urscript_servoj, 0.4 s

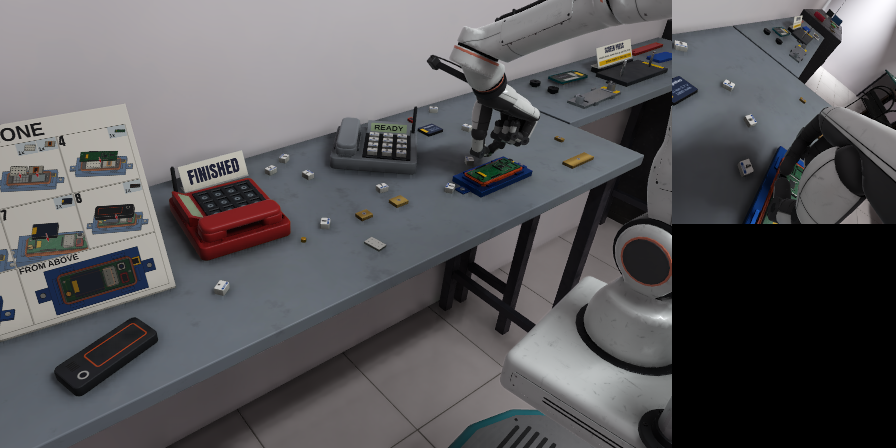R joints 11 2 119 -62 73 87, 484 -215 43, 1 1 -100, -12 -99 -1, 0, tips 25 51 155, 26 79 157, 9 64 89, -14 60 79, -31 59 72. Torso joints 385. Base. Camera -55 822 616, 57 -59 -56, -71 -71 2
servoj([0.1958, 0.0394, 2.0810, -1.0858, 1.2778, 1.5183])
rq_move(255)
set_thumb([0.025, 0.051, 0.155])
set_index([0.026, 0.079, 0.157])
set_middle([0.009, 0.064, 0.089])
set_ring([-0.014, 0.060, 0.079])
set_little([-0.031, 0.059, 0.072])
set_torso([0.385])
set_base([0.000, 0.000, 0.0000])

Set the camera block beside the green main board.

servoj([0.2764, 0.0609, 2.0726, -1.1065, 1.2885, 1.5455])
set_thumb([0.025, 0.058, 0.153])
set_index([0.027, 0.073, 0.155])
set_ring([-0.014, 0.061, 0.079])
set_little([-0.030, 0.059, 0.073])
